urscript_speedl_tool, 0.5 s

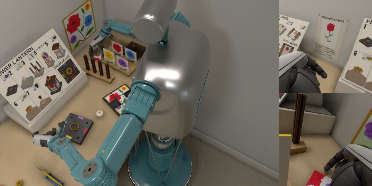R -295 1257 1255, 5 93 -37, -99 0 -14, 40, tips 15 9 125, 15 84 125, 7 44 74. L -445 1075 597, -18 61 77, 98 0 22, 39, tips 15 -10 125, 15 -83 126, 6 -44 74. Base. Camera 1279, -1 80 60, 100 2 0

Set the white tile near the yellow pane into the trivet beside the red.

speedl(in_tool([-0.004, 0.000, 0.016, 0.00, 0.00, 0.00]), a=5) # right
rq_move(149) # right
set_thumb([0.000, 0.000, 0.000]) # right
set_index([0.000, 0.000, 0.000]) # right
set_middle([0.000, 0.000, 0.000]) # right
speedl(in_tool([0.000, 0.000, 0.000, 0.00, 0.00, 0.00]), a=5) # left
rq_move(151) # left
set_thumb([0.000, 0.000, 0.000]) # left
set_index([0.000, 0.000, 0.000]) # left
set_middle([0.000, 0.000, 0.000]) # left
set_base([0.000, 0.000, 0.000])
